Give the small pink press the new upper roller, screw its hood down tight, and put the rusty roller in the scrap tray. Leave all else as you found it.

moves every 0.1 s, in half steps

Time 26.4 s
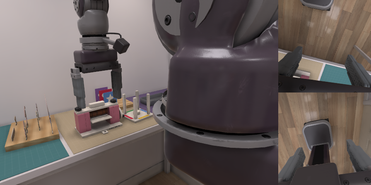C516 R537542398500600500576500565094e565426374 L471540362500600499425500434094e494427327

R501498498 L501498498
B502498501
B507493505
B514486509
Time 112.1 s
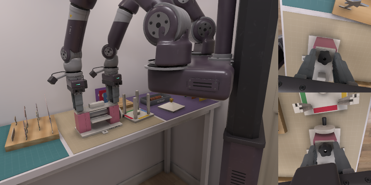C516 R464571459500600500576500435038e502454459 L430571433500600500436500577038e462454413

R503498499500384500500 L502498501500384500500
R502498501500384500500 L502498501500384500500
R502498501500384500500 L502498501502384501500
R503498499500382500500 L503498499502384501500
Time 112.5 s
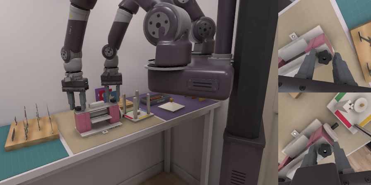C516 R464571459500600500598500518038e502454459 L430571433500600500400500499038e463454413

R503498499500382500500 L503498499501382498500
R503498499500384500500 L503498499501382498500
R502498501500384500500 L502498501501384498500
R502500501502384501500 L504498502500384500500
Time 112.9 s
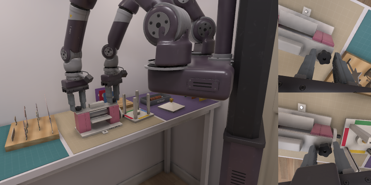C516 R464571459500600500547500588038e502454459 L430571433500600500439500421038e462455413

R502500501502384501500 L503498499500384500500
R503498499500384500500 L503498499502384501500
R503498499500384500500 L502498501502382501500
R502498501500382500500 L502498501501384498500
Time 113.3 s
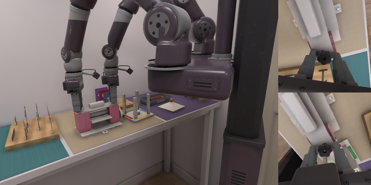C516 R464571459500600500461500592038e502454459 L430571433500600500524500403038e463454413

R502498501500382500500 L503498499501384498500
R503498499502384501500 L503498499502382501500
R503498499502384501500 L502498501502384501500
R503498499500384500500 L502498501500384500500
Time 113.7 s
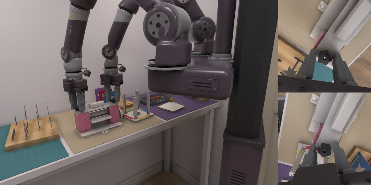C516 R464571459500600500403500526038e502454459 L430571433500600500591500458038e463454413

R502498501500384500500 L503498499500384500500
R502498501500384500500 L502498501500384500500
R502498501500384500500 L502498501502382501500
R503500499499392502500 L503498499502392501500
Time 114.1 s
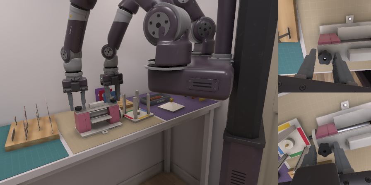C516 R464571459500600500419500441038e502455459 L430571433500600500590500545038e463455413

R503498499499432502500 L503498499500434500500
R502498501500476500462 L503498499500476500462
hold
hold
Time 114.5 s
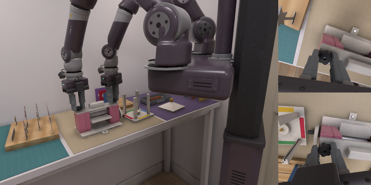C516 R464571459500600500441500419028e502455459 L430571433500600500572500569027e463455413

L502498501500502500500
R503498499500510500500 L502498501500510500500
R503498499500550500500 L502498501500550500500
R503498499500594500500 L502498501500594500500
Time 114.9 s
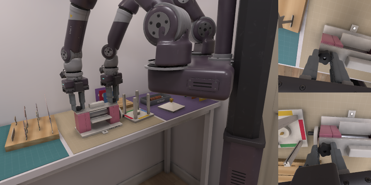C516 R464571459500600500428500431028e502454459 L430571433500600500583500556027e463455413

R503498499500612500500 L502498501500614500500
R503498499500616500500 L502498501499616502500
R503498499500618500500 L502498501499616502500
R503498499500618500500 L502498501499616502500
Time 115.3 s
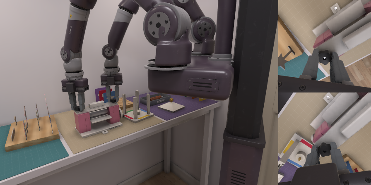C516 R464571459500600500401500511028e502454459 L430571433500600500596500472027e463455413

R503498499500616500500 L502498501499616502500
R502498501500616500500 L502498501499618502500
R500498500500616500500 L502498501499618502500
R500498500500618500500 L503498499499616502500
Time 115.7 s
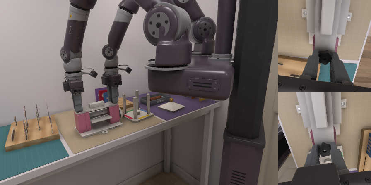C516 R465571459500600500447500585028e502454459 L430571433500600500538500407027e462455413

R500498500500618500500 L503498499499616502500
R500498500499616502500 L503498499499618502500
R500498500499616502500 L503498499499618502500
R500498500499616502500 L503498499499616502500
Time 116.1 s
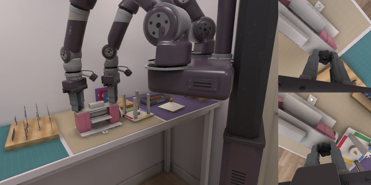C516 R465571459500600500533500594028e502454459 L430571433500600500451501413027e462455413

R501498503499616502500 L503498499499616502500
R501498503499618502500 L503498499499616502500
R501498503499618502500 L503498499498618504500
R501498503499616502500 L503498499498618504500
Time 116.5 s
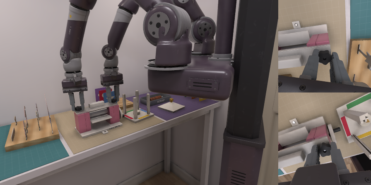C516 R465571459500600500594500533028e502455459 L430571433501600500401501483027e462455413

R501498503499616502500 L503498499498616504500
R501498503499618502500 L503498499498616504500
R501498503499618502500 L503498499501618503500
R502498501500616500500 L503498499501618503500
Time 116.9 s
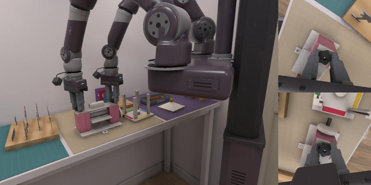C516 R464571459500600500585500447028e502455459 L430571433501600500426501567027e462455413

R504498502500616500500 L501498498501616503500
R504498502500610500500 L501498498501608503500
R504498502500568500500e501500503 L502498501501566503500e495496504
R504498502500522500500 L502498501501522503500
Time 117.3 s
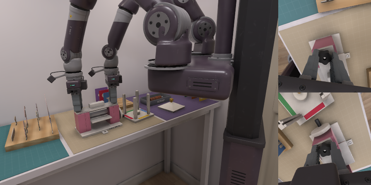C516 R464571459500600500528500404028e502455459 L430571433501600500489500599027e462455414

hold
hold
R504498502500500500511 L502498501500500500511
hold
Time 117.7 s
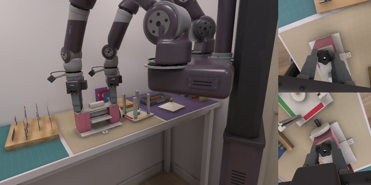C516 R464571459500600500526500403039e502455459 L430571433501600500490501600038e462454414

hold
L503498499501500503500
R503500499500492500500 L503498499501492503500
R503500499500450500500 L503498499500450500500
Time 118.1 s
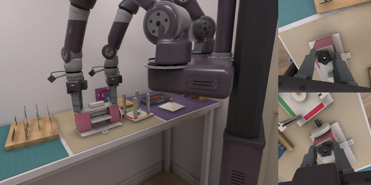C516 R464571459500600500528500404039e502455459 L430571433500600500488500599038e462454414

R503498499500406500500 L502498501501406498500
R502498501502386501500 L502498501501388498500
R502498501502384501500 L503498499500384500500
R503498499500384500500 L503498499500382500500
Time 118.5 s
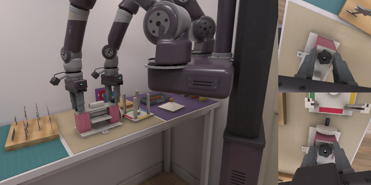C516 R464571459500600501588500453039e502455459 L430571433500600500421500561038e462454414

R503498499500382500500 L503496499500384500500
R502498501500382500500 L502498501500384500500
R502498501500384500500 L502498501500384500500
R502498501500384500500 L503498499503384499500
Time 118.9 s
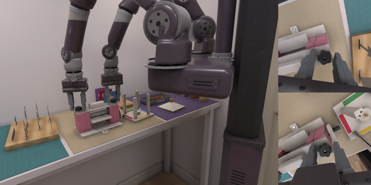C516 R464571459500600500592500540039e502455459 L430571433500600499403500476038e462454414

R503498499500384500500 L503498499503382499500
R503498499500384500500 L503498499500382500500
R503500499500384500500 L502498501500384500500
R502500501500384500500 L502498501501384498500
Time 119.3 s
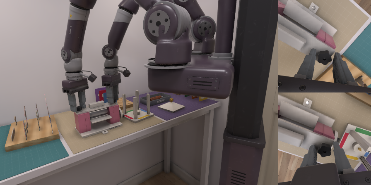C516 R464571459500600500526500597039e502455459 L430571433500600500458500409038e462454414

R502498501500382500500 L502498501501384498500
R503498499502382501500 L502498501502384501500
R503498499502384501500 L503498499502384501500
R503498499500384500500 L503498499500384500500
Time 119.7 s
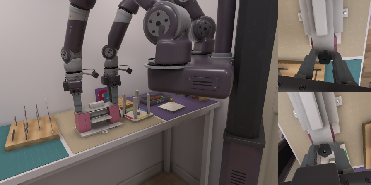C516 R464571459500600500441500581039e502455459 L430571433500600500544500410038e462454414

R502498501500384500500 L503498499501382498500
R502498501500384500500 L502498501501382498500
R502498501500384500500 L502498501500384500500
R502498501501384503500 L502498501502384501500
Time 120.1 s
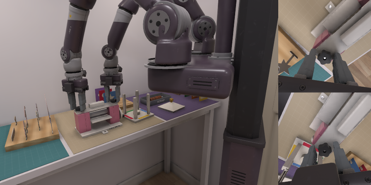C516 R464571459500600500400500504039e502455459 L430571433500600500598499479038e462454414

R503498499501382503500 L503498499502384501500
R503498499500382500500 L503498499500384500500
R503498499500392500500 L503498499500392500500
R502500501500434500500 L502498501500432500500
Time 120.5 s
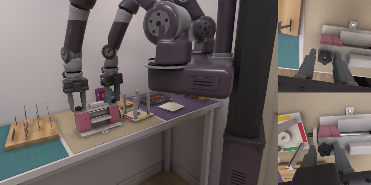C516 R464571459500600500433500426039e502455459 L430571433500600500579500561038e462454414

R502500501500478500462 L502498501500476500462
hold
hold
hold
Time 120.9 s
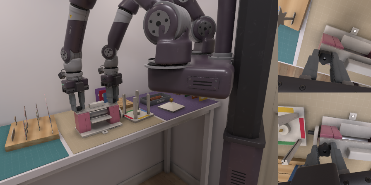C516 R464571459500600500440500420028e502455459 L430571433500600500572500569027e462454414

R503498499500508500500 L503498499500510500500
R503498499500550500500 L503498499500550500500
R503498499500594500500 L503498499499594502500
R503498499500612500500 L503498499499614502500
